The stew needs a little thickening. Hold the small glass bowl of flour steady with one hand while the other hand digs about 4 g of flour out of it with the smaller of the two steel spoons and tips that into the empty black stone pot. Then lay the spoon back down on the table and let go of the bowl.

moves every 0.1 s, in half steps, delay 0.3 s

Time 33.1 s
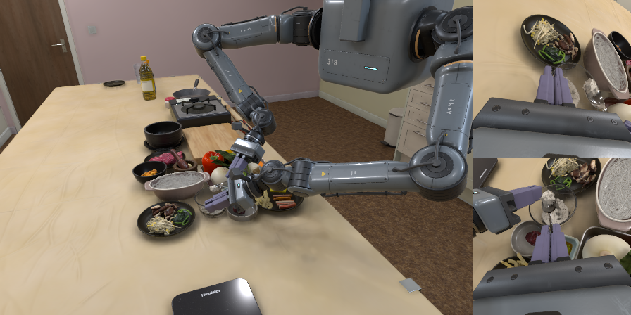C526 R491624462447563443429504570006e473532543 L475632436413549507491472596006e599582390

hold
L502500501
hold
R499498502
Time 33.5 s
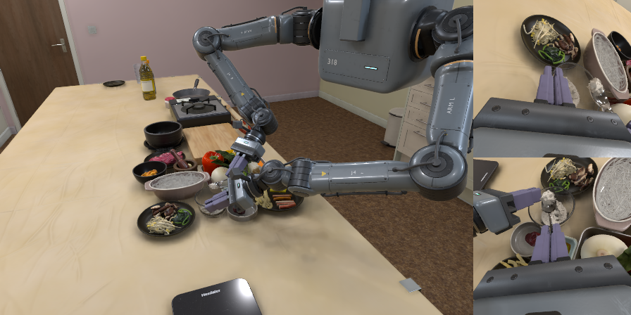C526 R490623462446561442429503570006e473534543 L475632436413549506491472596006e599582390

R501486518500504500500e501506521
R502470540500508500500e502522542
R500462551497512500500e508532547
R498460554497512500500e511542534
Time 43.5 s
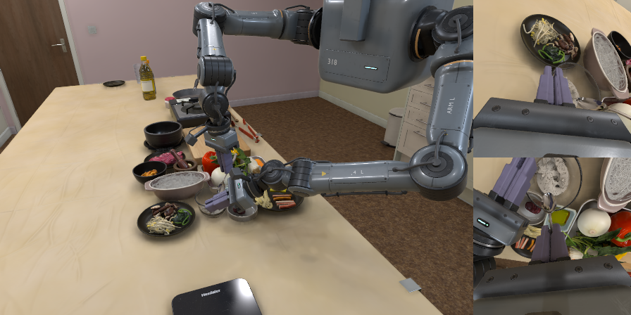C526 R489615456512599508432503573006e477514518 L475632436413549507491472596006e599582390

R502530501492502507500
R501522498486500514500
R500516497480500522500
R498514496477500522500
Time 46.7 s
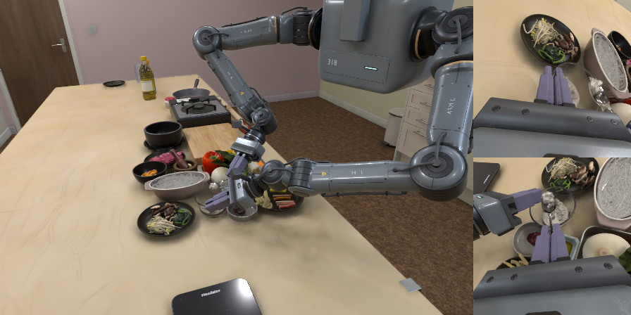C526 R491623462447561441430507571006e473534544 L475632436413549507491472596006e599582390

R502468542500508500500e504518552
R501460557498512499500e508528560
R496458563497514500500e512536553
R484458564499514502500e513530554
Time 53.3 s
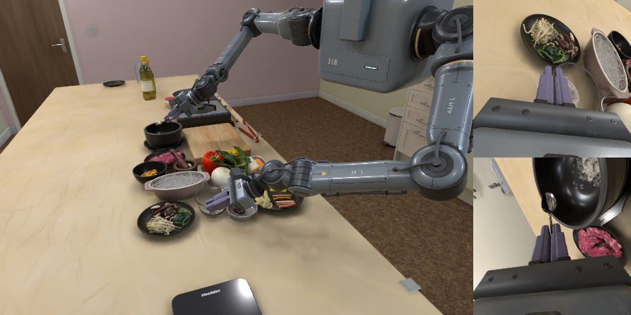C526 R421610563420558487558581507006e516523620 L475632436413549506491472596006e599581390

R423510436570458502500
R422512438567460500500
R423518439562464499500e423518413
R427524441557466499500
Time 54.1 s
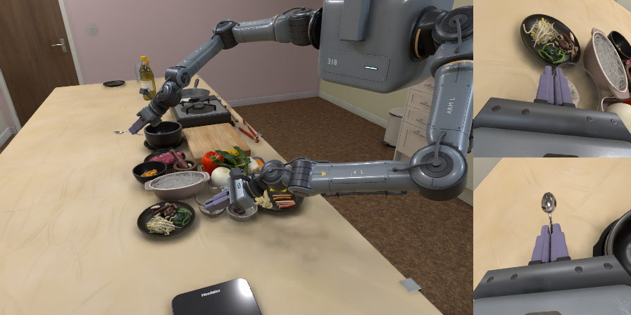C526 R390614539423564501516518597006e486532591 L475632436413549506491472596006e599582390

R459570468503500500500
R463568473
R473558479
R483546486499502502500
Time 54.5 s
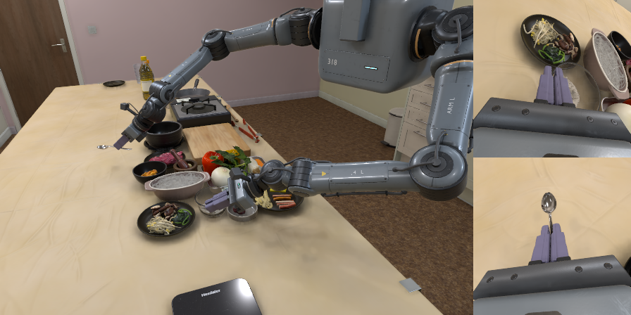C526 R377626529423564506507500600006e478540570 L475632436413549506491472596006e599582390

R493534497
R497522500500500500524
R500512503
hold
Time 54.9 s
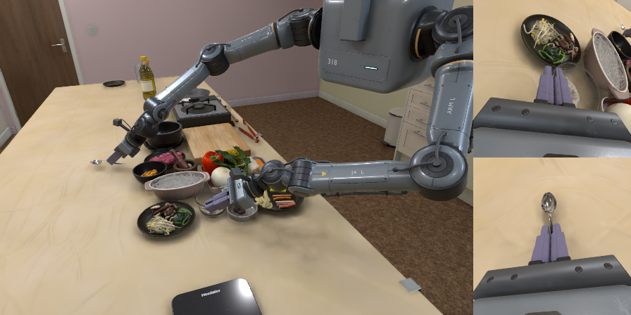C526 R371639524423564507508499600006e477550554 L475632436413549506491472596006e599582390

hold
hold
hold
hold
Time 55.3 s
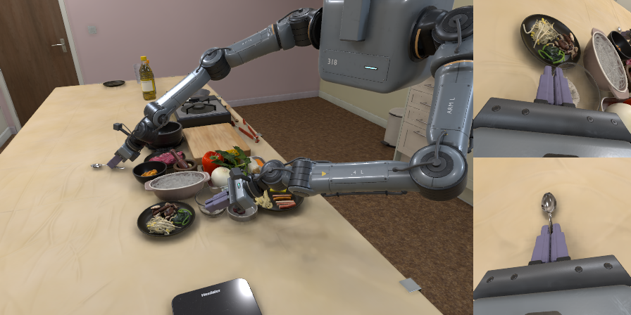C526 R371642524423564507508499600006e478553551 L475632436413549507491472596006e599582390

hold
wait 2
R500486500500500500510 L500500500502500501525
R503470500
R506460499 L499500502500500500500
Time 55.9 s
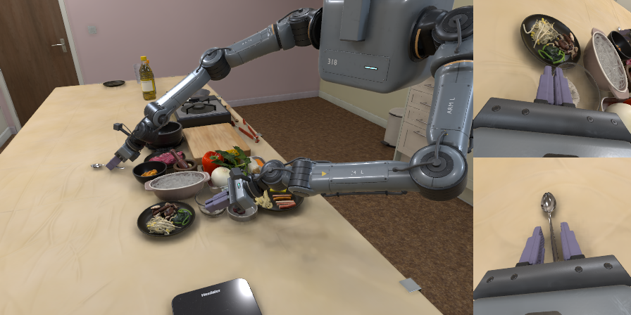C526 R371642524423564507508499600030e478553551 L475632436413549507491472596006e599582390

R511458499
R518452497
R524450499 L501498498
R527448498e499460540 L502482494
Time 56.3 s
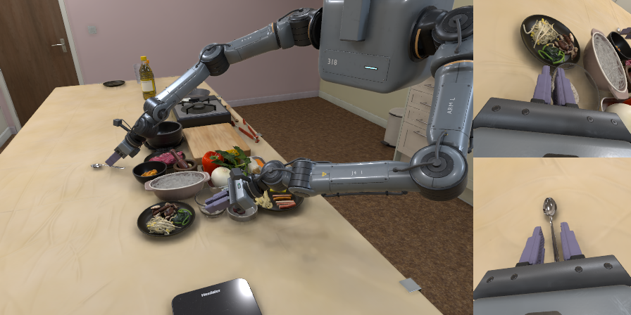C526 R372637524423564507508499600033e477548556 L475632436413548507492471595018e599582390

R527448498 L503462490
R525448497 L510444485
R525452497 L521434486
R521458496 L532430489
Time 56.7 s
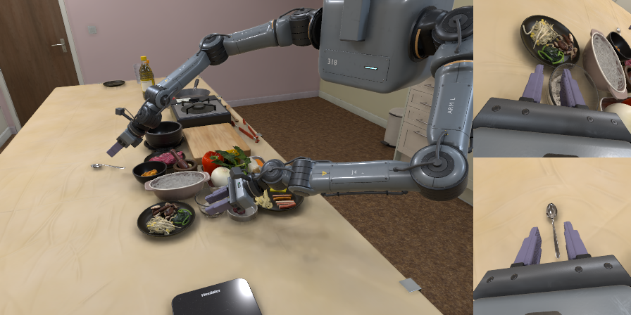C526 R377626524423564507508499600040e476540565 L475630436413548507492471595031e600581390

R518466497 L533430491
R513474500 L527444491
R508482499 L519462495
R503490500 L510482500
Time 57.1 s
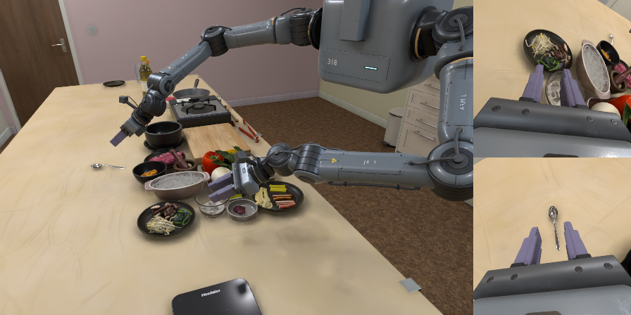C526 R382615523423564506508500600040e478534573 L479617433413548507491472595031e604576383

L503494500
hold
hold
hold
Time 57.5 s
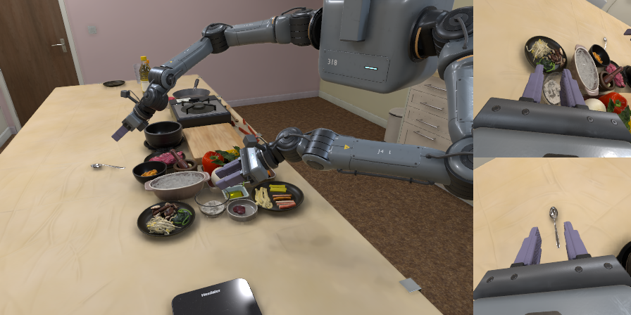C526 R384611523423564507508500600040e478533575 L484608432413548507492472596031e608573379

hold
hold
hold
hold
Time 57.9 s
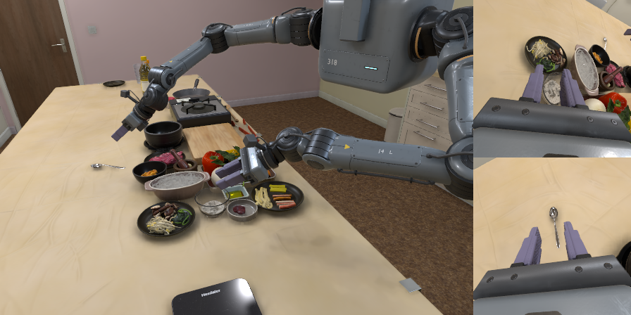C526 R384611523423564507508499600040e478533575 L484607432413548507491472595031e608573379

hold
hold
hold
hold
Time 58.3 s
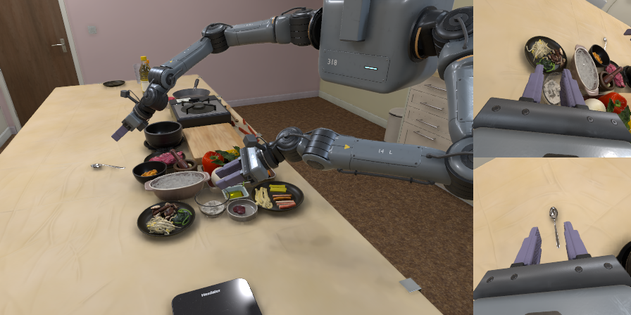C526 R384611523423564507508499600040e478533575 L484607432413548507492472595031e608573379

done
